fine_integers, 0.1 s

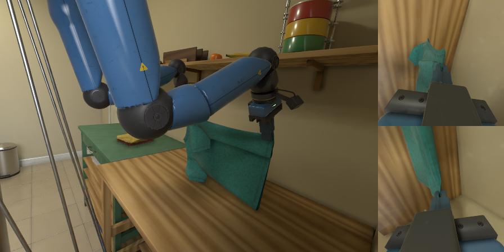R 577 -228 275, 44 2 -90, 90 5 44, 3. L 556 153 275, 43 2 -90, 90 6 43, 4. Base. Camera 66 -513 397, 58 79 -21, 82 -57 8
57665,-22834,27523,19188,20278,4593,348,55639,15262,27547,19161,20350,4602,387,0,0,0

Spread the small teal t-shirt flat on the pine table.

59386,-22845,25998,19289,20395,4390,195,57379,15340,26118,19229,20407,4557,0,1,13,-1
